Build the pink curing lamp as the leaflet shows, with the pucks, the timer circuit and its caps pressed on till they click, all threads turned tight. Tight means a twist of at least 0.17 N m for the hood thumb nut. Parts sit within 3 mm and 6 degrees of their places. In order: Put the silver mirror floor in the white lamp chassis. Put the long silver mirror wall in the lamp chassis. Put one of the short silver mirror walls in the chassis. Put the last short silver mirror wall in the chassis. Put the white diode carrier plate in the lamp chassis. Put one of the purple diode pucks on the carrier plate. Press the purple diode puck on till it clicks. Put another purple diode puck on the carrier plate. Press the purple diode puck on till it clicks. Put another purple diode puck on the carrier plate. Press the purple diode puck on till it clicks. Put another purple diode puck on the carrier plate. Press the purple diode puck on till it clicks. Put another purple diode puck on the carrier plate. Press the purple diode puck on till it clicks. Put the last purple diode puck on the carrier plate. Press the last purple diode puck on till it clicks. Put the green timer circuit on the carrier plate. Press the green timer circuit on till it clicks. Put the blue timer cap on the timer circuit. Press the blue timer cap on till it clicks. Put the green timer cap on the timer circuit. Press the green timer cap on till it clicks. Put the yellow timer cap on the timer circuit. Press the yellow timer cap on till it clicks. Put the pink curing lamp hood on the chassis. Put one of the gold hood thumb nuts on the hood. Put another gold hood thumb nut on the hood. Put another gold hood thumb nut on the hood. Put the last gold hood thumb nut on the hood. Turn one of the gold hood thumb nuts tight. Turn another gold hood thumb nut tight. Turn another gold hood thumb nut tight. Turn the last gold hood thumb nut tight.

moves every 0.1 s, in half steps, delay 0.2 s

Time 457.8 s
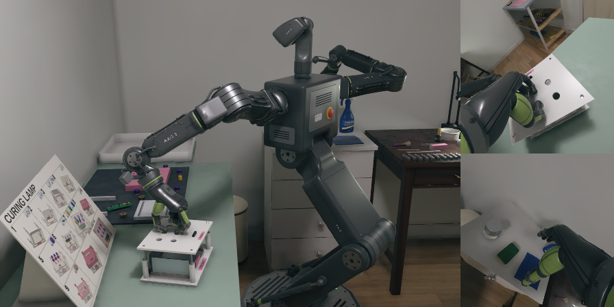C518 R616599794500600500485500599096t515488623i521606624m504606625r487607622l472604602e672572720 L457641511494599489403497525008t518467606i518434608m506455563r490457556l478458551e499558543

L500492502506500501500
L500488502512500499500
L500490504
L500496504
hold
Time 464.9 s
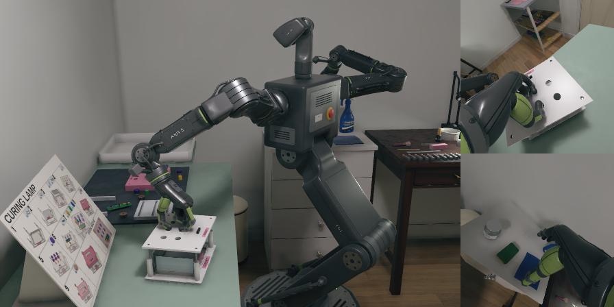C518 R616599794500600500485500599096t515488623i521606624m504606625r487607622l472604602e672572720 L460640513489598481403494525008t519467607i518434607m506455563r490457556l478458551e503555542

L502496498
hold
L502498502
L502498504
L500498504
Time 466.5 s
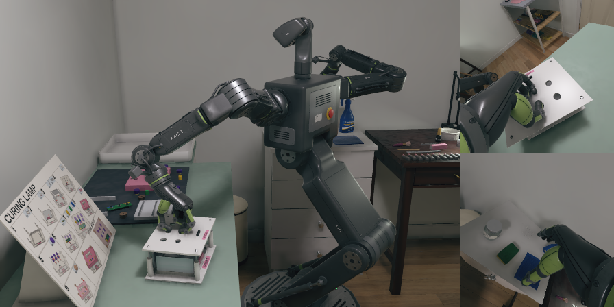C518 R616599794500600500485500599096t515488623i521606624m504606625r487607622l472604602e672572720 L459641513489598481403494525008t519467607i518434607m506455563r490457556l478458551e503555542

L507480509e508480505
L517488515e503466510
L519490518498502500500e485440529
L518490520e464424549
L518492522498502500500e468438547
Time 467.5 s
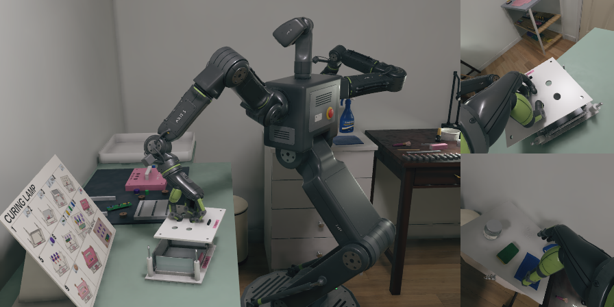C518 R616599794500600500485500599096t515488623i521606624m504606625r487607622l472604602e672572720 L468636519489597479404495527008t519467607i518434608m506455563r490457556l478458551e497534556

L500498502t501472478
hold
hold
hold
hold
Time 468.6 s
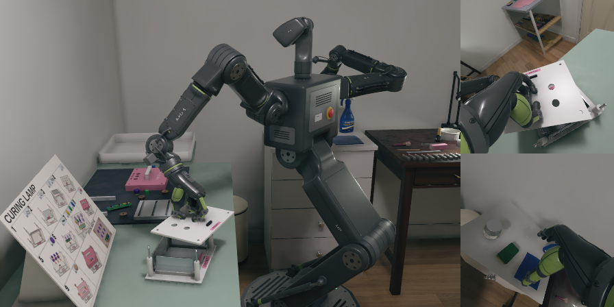C518 R616599794500600500485500599096t515488623i521606624m504606625r487607622l472604602e672572720 L468636519490597478403496524007t513466606i518434608m506455563r490457556l478458551e495535556

L472508479498478502500t508473479e468530497
L475506482498478502500e470530497
L481504486498484500500
L489500493498490500500
L494498497
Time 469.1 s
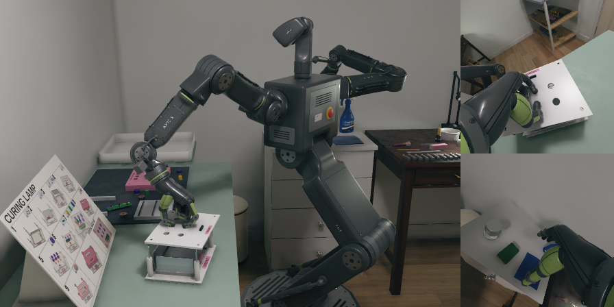C518 R616599794500600500485500599096t515488623i521606624m504606625r487607622l472604602e672572720 L461639513495597475400496504007t516467606i518434608m506455563r490457556l478458551e487543556

hold
L498498502
hold
hold
hold
L500496502500506498500
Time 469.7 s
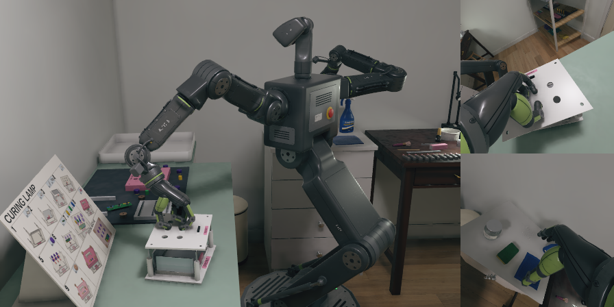C518 R616599794500600500485500599096t515488623i521606624m504606625r487607622l472604602e672572720 L460639512496597474400496501007t516467606i518434608m506455563r490457556l478458551e486544556

L500496504500512498500
L500496504500516498500
L500498504500514498500
L500498502500508500500
hold
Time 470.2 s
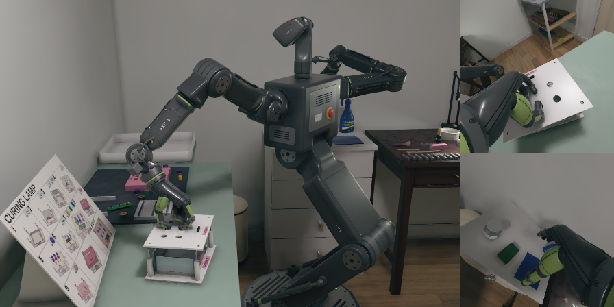C518 R616599794500600500485500599096t515488623i521606624m504606625r487607622l472604602e672572720 L460639513494597475401497511007t517467606i518434608m506455563r490457556l478458551e486542556

hold
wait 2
L500498504500504498500
L500498504502506498500
hold
L500500502
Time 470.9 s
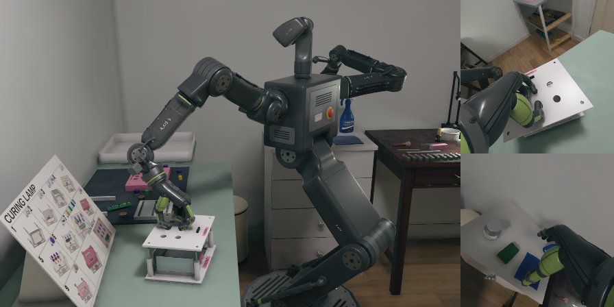C518 R616599794500600500485500599096t515488623i521606624m504606625r487607622l472604602e672572720 L460639513494597476401497514007t517467606i518434608m506455563r490457556l478458551e487542556

L500506502
L500510502
hold
L500500502
hold
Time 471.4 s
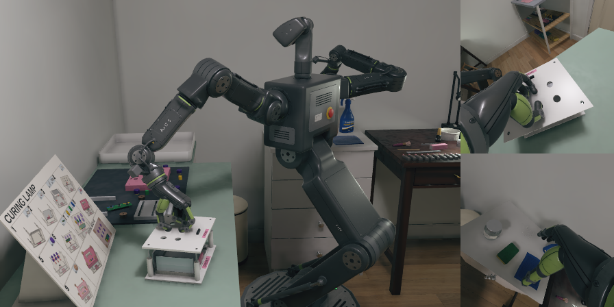C518 R616599794500600500485500599096t515488623i521606624m504606625r487607622l472604602e672572720 L460641513494597477401497515007t517467606i518434608m506455563r490457556l478458551e486543556

hold
Lt505472478
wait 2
L500504502
L500510502
L500512502
L500512502
L500514504
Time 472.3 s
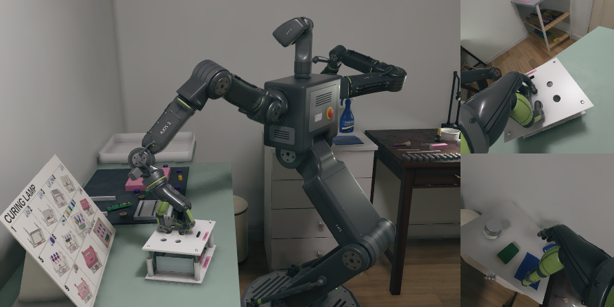C518 R616599794500600500485500599096t515488623i521606624m504606625r487607622l472604602e672572720 L460643513494597477401497515007t517467606i518434608m506455563r490457556l478458551e486545556

L500512504
L500512502
L500512502
L500510502
L500510502t504477484i505527483
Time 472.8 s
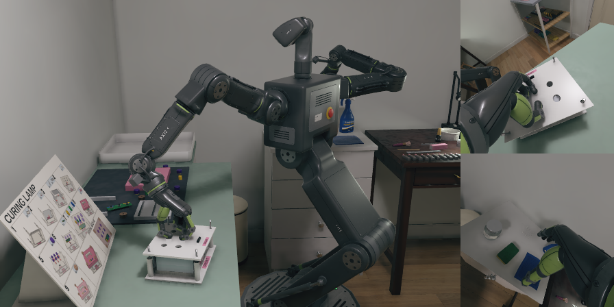C518 R616599794500600500485500599096t515488623i521606624m504606625r487607622l472604602e672572720 L460647513494597477401497515007t517467606i518434608m506455563r490457556l478458551e484547555

Lt501491496i501510496
Lt500501500i500499501
Lt500503500i500496500
Lt500503500i500494500
L498502502
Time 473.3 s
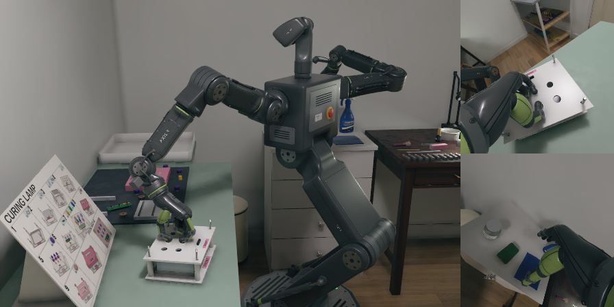C518 R616599794500600500485500599096t515488623i521606624m504606625r487607622l472604602e672572720 L460649513494597477401497515008t517468607i518435608m506455563r490457556l478458551e484548555

Li499496501
Lt500501500
L500498502502500500500i499497502
L500482502508500497500i499496502
L500462500516500495500
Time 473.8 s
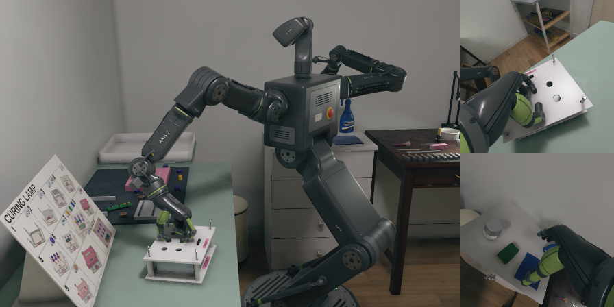C518 R616599794500600500485500599096t515488623i521606624m504606625r487607622l472604602e672572720 L460649513494597477401497515014t517471606i518431607m506455563r490457556l478458551e484548555

L498444496522500496500t500502500i500502500m500501504r500502502l500501501
L498436498527500494500m500502507r500502506l501502505
L498444500523500494500t500502500i500503499m500502508r500500505l500502503
L498460500516500495500i500502499m500500506r500500503l501502505
L498478500510500497500m500500504r500500502l500501504
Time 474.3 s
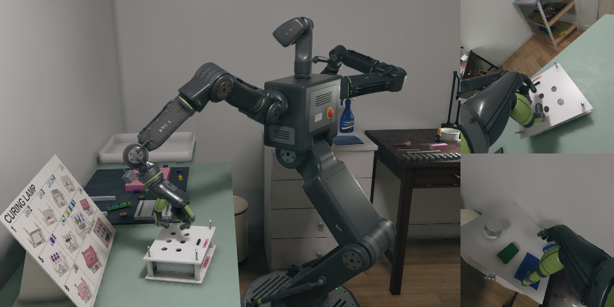C518 R616599794500600500485500599096t515488623i521606624m504606625r487607622l472604602e672572720 L460636513499600497401499514015t517473606i517431608m506457570r490459561l478460554e488545554

Lr500500502
Lm500500502r500500502l500500502
Lr500500502l501500502
Lr500500502
hold
Lr500501501
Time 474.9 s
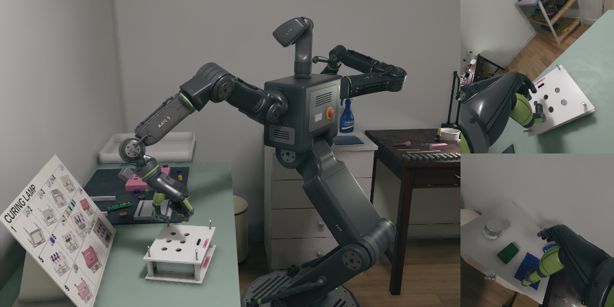C518 R616599794500600500485500599096t515488623i521606624m504606625r487607622l472604602e672572720 L460633513500600501401500514015t517474606i517432608m506457574r490459565l479461560e488546553

Lr500501501
hold
Lt501503504i499496506m500500504
Lt501512513i500485515m499495522
Lt501526517i501471516m498475542
Lt498531512i504469509m499451543
Lt498524504i505483502m501449527
Lt498512499i506492499m502464507
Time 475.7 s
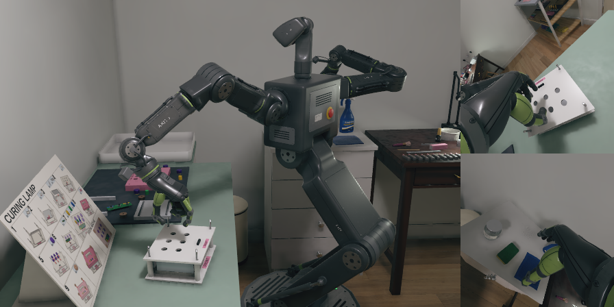C518 R616599794500600500485500599096t515488623i521606624m504606625r487607622l472604602e672572720 L460633513500600501401500514052t518493623i517408625m504444609r490460566l479461560e488546553

Lt499506499m501480501
Lt499503499
Lm500496500
B499500503
B496502515
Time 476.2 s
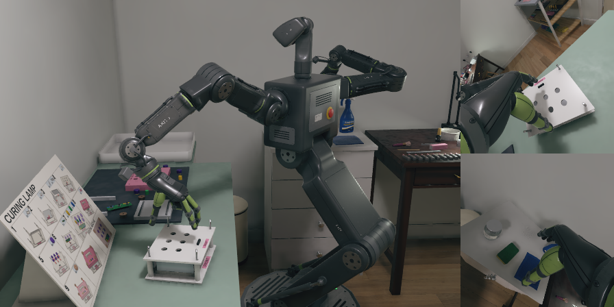C518 R616599794500600500485500599096t515488623i521606624m504606625r487607622l472604602e672572720 L460633513500600501401500514096t515512623i524395624m506394626r490460566l479461560e488546553

B492504532
B488505547
B485506557
B484506564
B484506565
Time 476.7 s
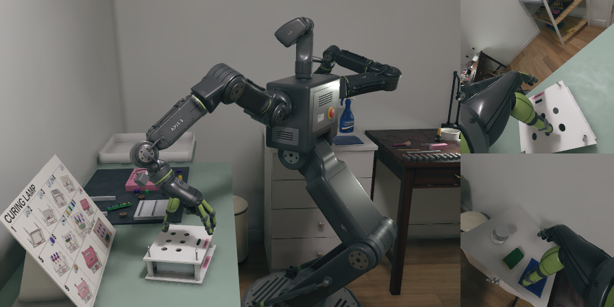C518 R602599795500600500474500597096t515488623i521606624m504606625r487607622l472604602e665572728 L478633498500600501400500503096t515512623i524395624m506394625r490460566l479461560e504546539

B485506560
B487506550
B490504536
B495502520
hold
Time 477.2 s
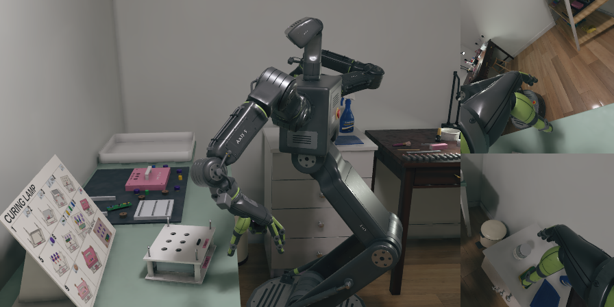C518 R574599791500600500453500588096t515488623i521606624m504606625r487607622l472604602e651572739 L519633474500600501402500481096t515512623i524395624m506394625r490460566l479461560e533546521

hold
hold
hold
hold
hold
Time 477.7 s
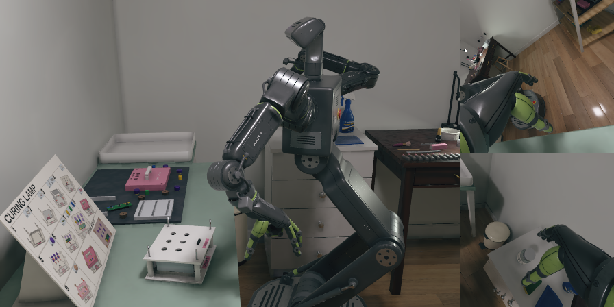C518 R571599791500600500452500588096t515488623i521606624m504606625r487607622l472604602e650572740 L522633473500600501402500479096t515512623i524395624m506394625r490460566l479461560e534546520

hold
hold
hold
hold
L498500504502502500500
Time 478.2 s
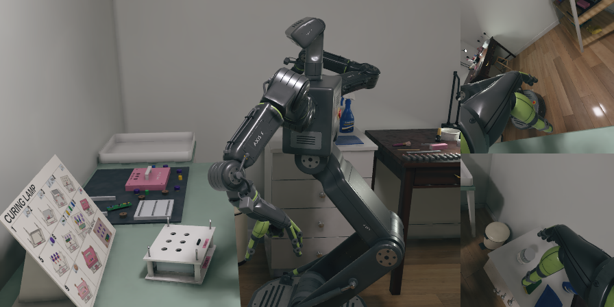C518 R571599790500600500452500588096t515488623i521606624m504606625r487607622l472604602e650572740 L522633473500600501402500479096t515512623i524395624m506394625r490460566l479461560e535546520

L493506507504504500500
L489512511506506503500e507512493
L483516517510508503500e511516491
L478518522512510503500e509520489
L472522526514514503500e509526489
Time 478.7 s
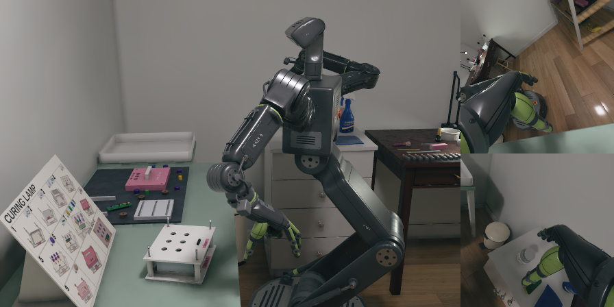C518 R571599790500600500452500588096t515488623i521606624m504606625r487607622l472604602e650572740 L521635474499600505401500483096t515512623i524395624m506394625r490460566l479461560e536548519

L463526531516518505500e509532487
L457526534517520508500e507534487
L451524538519522508500e503536488
L442520541519526508500e501542488
L432516546517528510500e499544490
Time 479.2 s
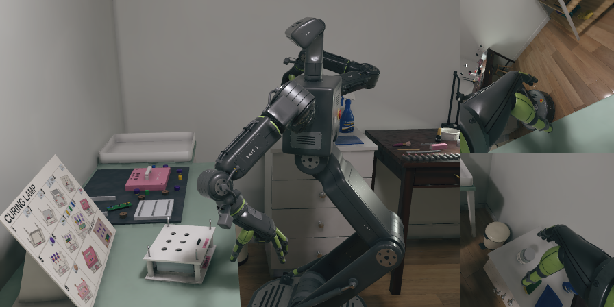C518 R571599790500600500452500588096t515488623i521606624m504606625r487607622l472604602e650572740 L511642483496598520400496498096t515512623i524395624m506394625r490460566l479461560e537557516

L425512552519532514500e493544491
L421508557519538514500e488544495
L414500567519546516500e482544496
L400496590520560520500e474544500
L372500633522590528500e453546506
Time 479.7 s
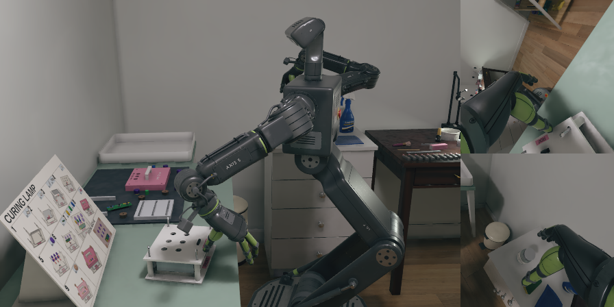C518 R571599790500600500452500588096t515488623i521606624m504606625r487607622l472604602e650572740 L491645498495592539406483528096t515512623i524395624m506394625r490460566l479461560e534569514

L356508682521618534500
L367508713521630538500
L387504733523634538500i501505502
L418492734517630538500i501504501
L441480716511622537500
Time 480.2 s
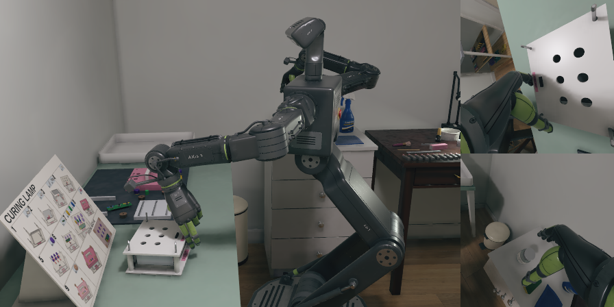C518 R571599790500600500452500588096t515488623i521606624m504606625r487607622l472604602e650572740 L459645543519583552479452585096t515512623i523393624m506394625r490460566l479461560e515581520

L458468687503608534500i502501500
L468462662497594534500i502499500
L477456645493584534500i500498500
L486452633493576534500
L493450622493568534500
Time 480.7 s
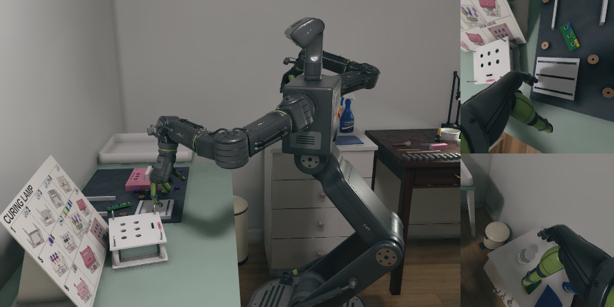C518 R571599791500600500452500588096t515488623i521606624m504606625r487607622l472604602e650572740 L447638596533591524576459551096t515512623i525395624m506394625r490460566l479461560e494589536

L501452606493558532500
L506454593493550530500
L509458579496542526500
L511464563496534522500
L508472545497526516500
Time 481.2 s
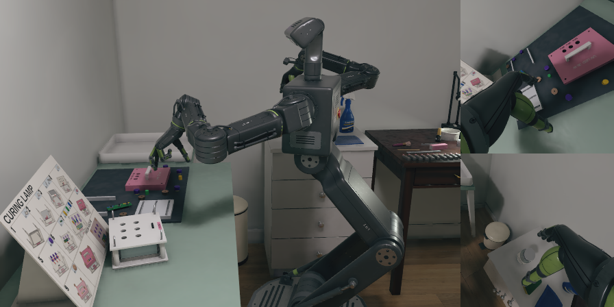C518 R571599791500600500452500588096t515488623i521606624m504606625r487607622l472604602e650572740 L446625626511599503599489500096t515512623i524394624m506394625r490460566l479461560e482589550

L505480531499516512500
L505488516499508506500
hold
hold
hold
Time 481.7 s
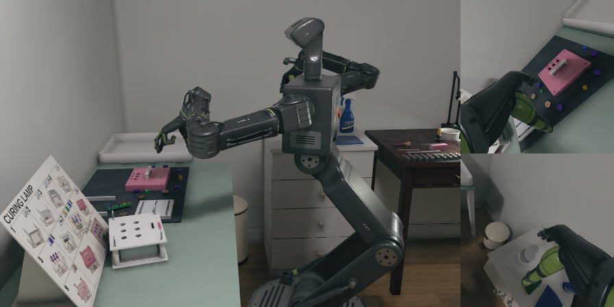C518 R571599791500600500452500588096t515488623i521606624m504606625r487607622l472604602e650572740 L448619635500600500598500482096t515512623i524394624m506394625r490460566l479461560e479588555

hold
hold
L499502494
hold
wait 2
L500520500500502500500t500483501i500512501m500512500
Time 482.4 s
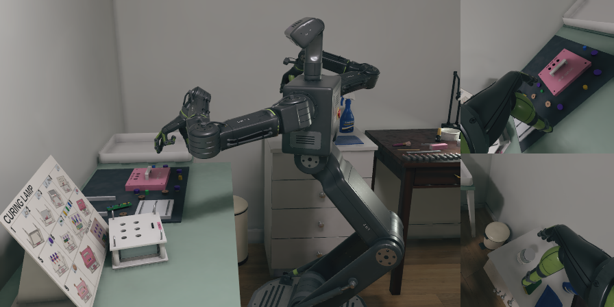C518 R571599791500600500452500588096t515488623i521606624m504606625r487607622l472604602e650572740 L448619635500600500598500483096t515512623i524394624m506394625r490460566l479461560e480588555

L500544500
L500564500t500486501i500512500m501512500
L500572502502500500500t500487500i500511500m501512500
L500568502t500485500i500512500m500512500
L500562500t500487500i500512500m500512500
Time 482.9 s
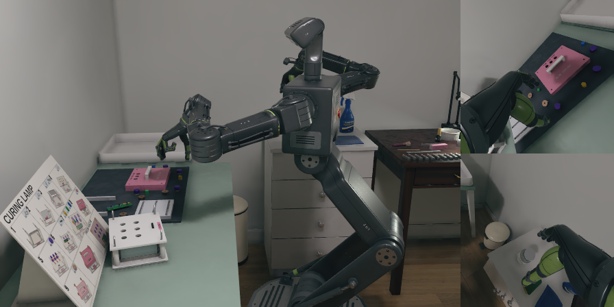C518 R571599791500600500452500588096t515488623i521606624m504606625r487607622l472604602e650572740 L448630635500600500598500482073t515495624i524408625m506407625r490460566l479461560e481594554

L500548502t500490500i500512500m500512500
L500534502500502500500t500498500i500511500m500511500e502506498
L500516500t500498500i500505500m500505500e500498498
R500498498 L498504498t500501500e502504496
Lt501489498i499506499m500505499r500500499l500500499e500500498
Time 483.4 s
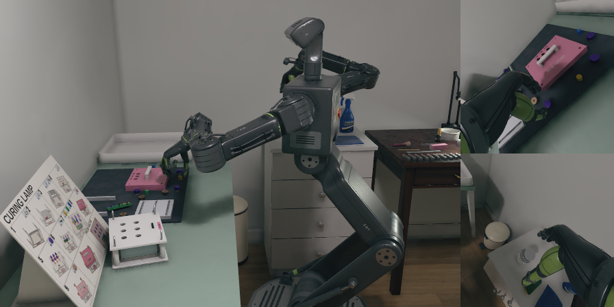C518 R571599791500600500452500588096t515488623i521606624m504606625r487607622l472604602e650572740 L448644636500600500598500481038t515480624i524427626m506426625r490460566l479461560e482598553

L500500498t500497500i500502500m500502500r500500501l500500499
Lt501487497i499507498m500507498r500500499l500500499
Lt499503500i500498500m500499500r500500501l500500501
Lt499504501l500500501
Li501496501m500497501
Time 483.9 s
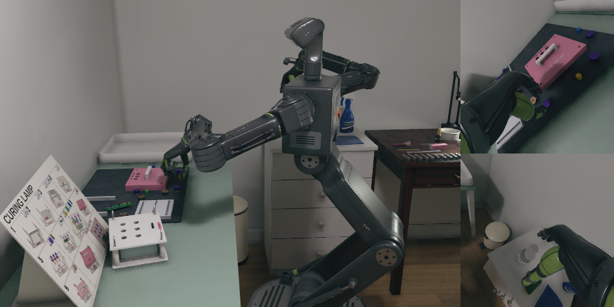C518 R571599791500600500452500588096t515488623i521606624m504606625r487607622l472604602e650572740 L448644636500600501598500481023t516471623i523433624m506432624r490460565l479461559e482598553

L498502498
L496520496502498500500
L495536494500496500500
L494538495500496500500
L498532498
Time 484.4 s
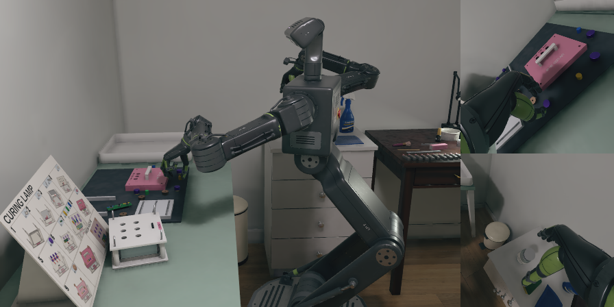C518 R571599791500600500452500588096t515488623i521606624m504606625r487607622l472604602e650572740 L448647635500600501598500482033t515477625i524429625m506429625r490460566l479461560e483600553

L500528498
L500524500
L500514500
L500504498
hold
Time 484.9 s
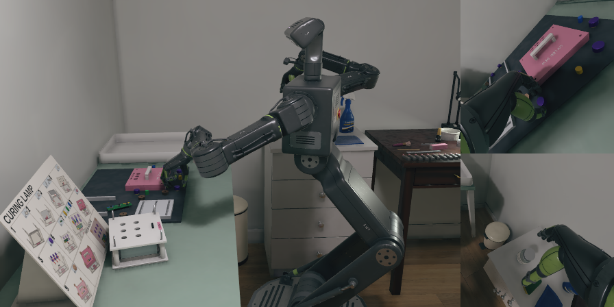C518 R571599791500600500452500588096t515488623i521606624m504606625r487607622l472604602e650572740 L447655635500600501599500483033t515477625i524429625m506429625r490460566l479461560e484603554

Lt500493500i500504500m500505500
hold
Lt500493500i500505500m500505500
Lt500495500i500505500m500505500
Lt500495500i500505500m500505500
Lt500495500i500505500m500505500
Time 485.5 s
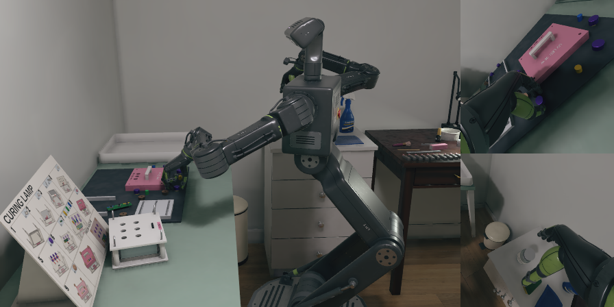C518 R571599791500600500452500588096t515488623i521606624m504606625r487607622l472604602e650572740 L447655635500600501599500483021t515470625i524434625m506434625r490460566l479461560e484603554

Lt500499500i500501500m500501500
Lt501494498i499502499m500502499r500500499l500500499
Lt501490496i499503498m500503498r500500497l500500497
Lt501487496i499505499m500505498l501500497
Lt501489497i499506499r500500497
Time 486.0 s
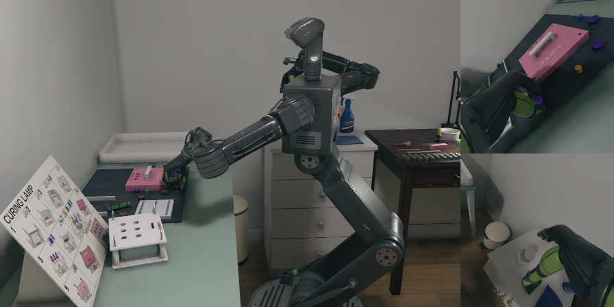C518 R571599791500600500452500588096t515488623i521606624m504606625r487607622l472604602e650572740 L447655635500600501599500483016t515467624i524437625m507437625r490460565l479461559e484603554

L498494500r500500497l501499497
L498486500i499506498m499506498
L500472498r500500497l500500498
L500458498r500500497l500500498
L500442498
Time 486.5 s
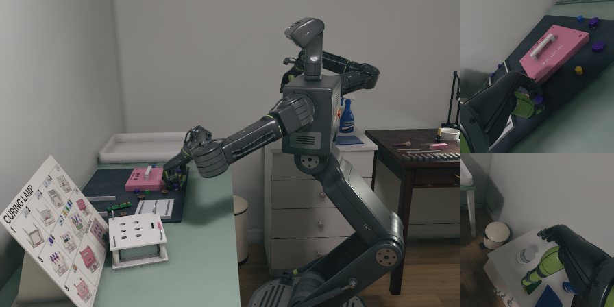C518 R571599791500600500452500588096t515488623i521606624m504606625r487607622l472604602e650572740 L447652635500600501599500483015t515467624i524437625m506438625r491460561l479460555e484602553

L500432498r500499497l500499498
L500430498e490466501
L498434498
L498448500t500489497r499499499l500499499
L500462500
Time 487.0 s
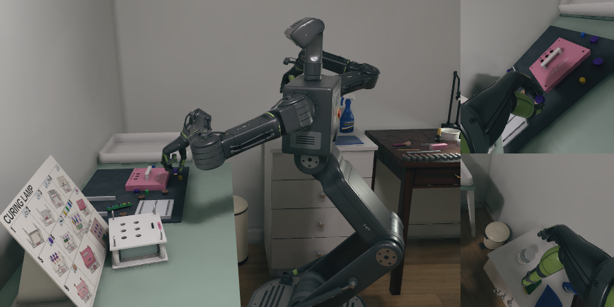C518 R571599791500600500452500588096t515488623i521606624m504606625r487607622l472604602e650572740 L447635635500600501599500483015t515467624i524437625m506438625r491459557l479459552e481595553

L500480498
L498492498m500505498r500498499
hold
hold
hold
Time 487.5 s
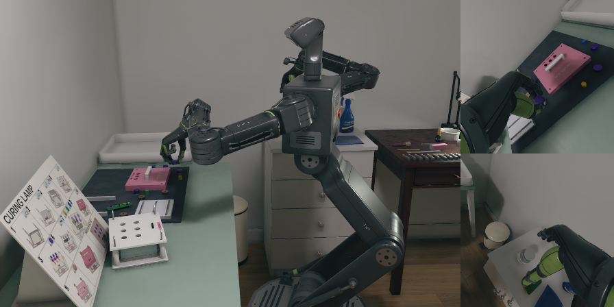C518 R571599791500600500452500588096t515488623i521606624m504606625r487607622l472604602e650572740 L447630635500600501599500483015t515467624i524437625m506438625r490457556l478458551e481593554

L501500470
L503500438
L504498410
L505498394
L508500382
L509500378
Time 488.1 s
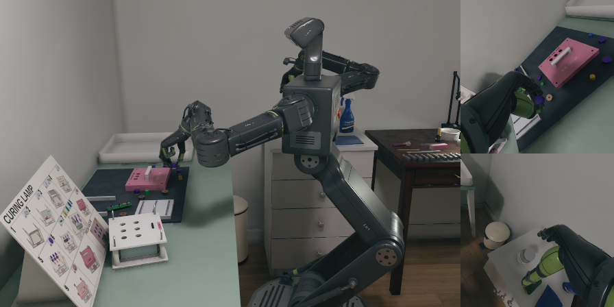C518 R571599791500600500452500588096t515488623i521606624m504606625r487607622l472604602e650572740 L447630621500600501599500483015t515467624i524437625m506438625r490457556l478458551e492590538

L509500376
L511498378
L513500379
L513500377
L513500377e607454469
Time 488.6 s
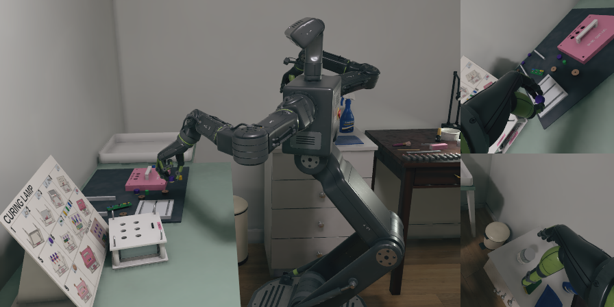C518 R572599791500600500452500588096t515488623i521606624m504606625r487607622l472604602e650572740 L450630587500600501599500483014t515467624i524437625m506438625r490457556l478458551e521578517

L513500377
L513500379
L514500379
L514500379
L514500383498502500500e552490500
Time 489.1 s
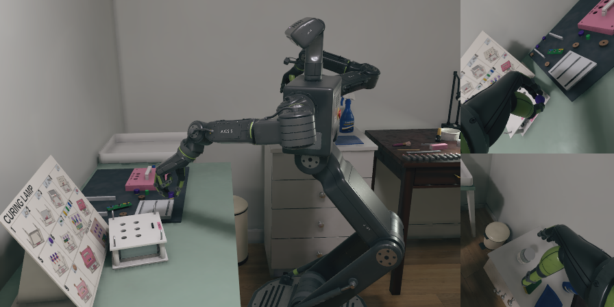C518 R572599790500600500452500588096t515488623i521606624m504606625r487607622l472604602e650572740 L454630553500600501599500483014t515467624i524437625m506438625r490457556l478458551e545567513

L511504397
L509510416
L506524448
L502532478
L498524496
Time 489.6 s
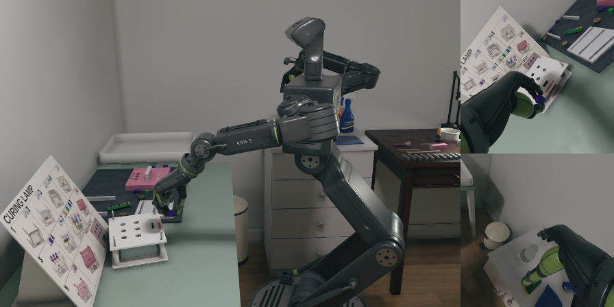C518 R572599790500600500452500588096t515488623i521606624m504606625r487607622l472604602e650572740 L457632525500600501598500482014t515467624i524437625m506438625r490457556l478458551e554566513

hold
hold
hold
hold
hold
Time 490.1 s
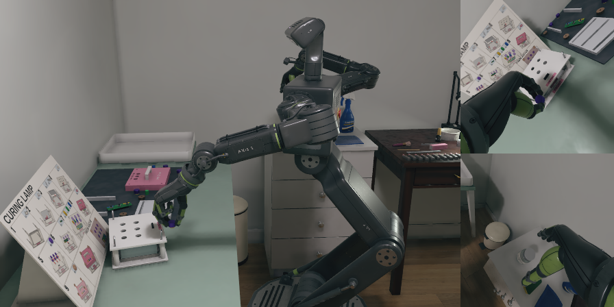C518 R572599790500600500452500588096t515488623i521606624m504606625r487607622l472604602e650572740 L457636524500600500598500482014t515467624i524437625m506438625r490457556l478458551e553566513

hold
hold
L498498504
hold
L498500504
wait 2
L485476507500496500500
